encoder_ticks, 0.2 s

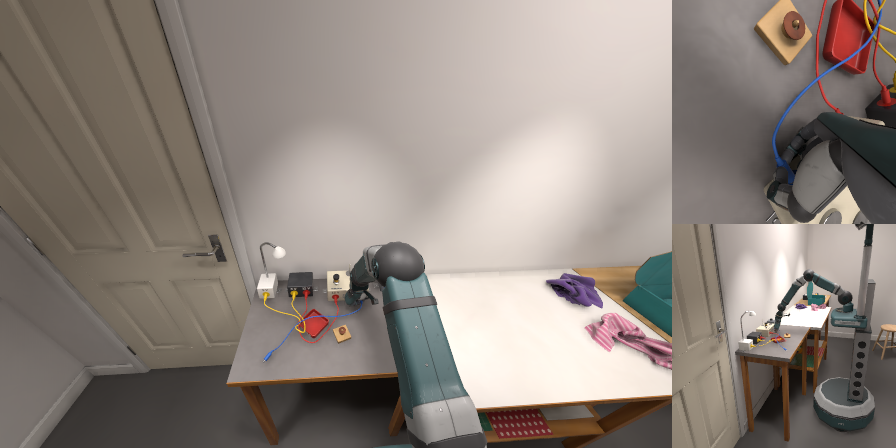R joints -5 53 92 16 -97, 656 15 22, 39 -57 -73, 4 80 -60, 1, tips 18 36 106, 19 58 108, 6 45 64. Torso joints 655. Base. Camera 28 168 827, 84 -5 -54, -6 -100 0
1993,2647,3094,2230,943,1,18,36,106,19,58,108,6,45,64,655,0,0,2048

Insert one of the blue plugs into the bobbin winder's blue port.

1994,2651,3078,2240,942,0,21,58,92,23,36,92,6,45,63,655,0,0,2048
